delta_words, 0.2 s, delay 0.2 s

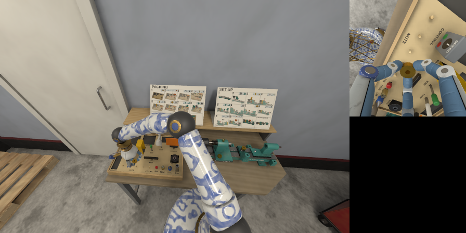R -249 686 352, 4 100 0, 9 0 100, 22, tips 0 -19 147, 17 10 146, -17 10 147. Base. Head 4 42. Camera 812, 0 67 74, 100 0 0

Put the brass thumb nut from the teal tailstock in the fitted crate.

R left 9 down 43 near 1 ccw 1 tipleft 1 close 16t500510496i489493495m513492494
